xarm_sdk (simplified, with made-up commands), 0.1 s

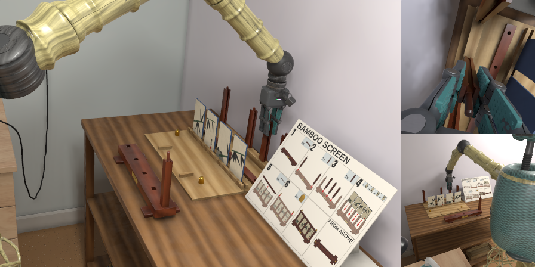R 705 -785 162, -1 1 -100, -59 81 1, 19. Base. Camera -861 -829 849, 89 16 -43, 22 -97 10
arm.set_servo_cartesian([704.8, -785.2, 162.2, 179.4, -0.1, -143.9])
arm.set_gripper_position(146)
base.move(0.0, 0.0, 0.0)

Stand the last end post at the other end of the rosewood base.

arm.set_servo_cartesian([705.3, -785.1, 189.2, 179.4, -0.1, -143.9])
arm.set_gripper_position(3)
